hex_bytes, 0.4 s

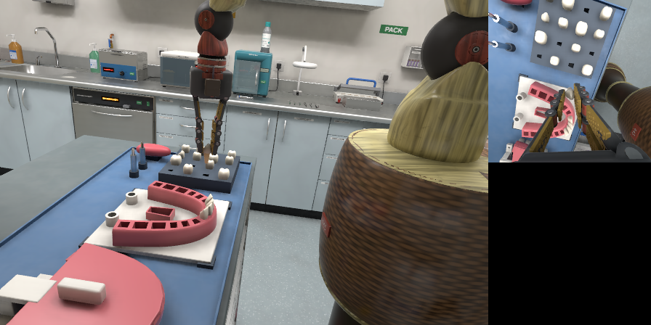R -66 255 717, 0 100 0, 98 0 21, 19. Base. Camera 404, 4 38 92, 100 -10 0

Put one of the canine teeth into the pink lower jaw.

48B7918247FE809475FFF800800800
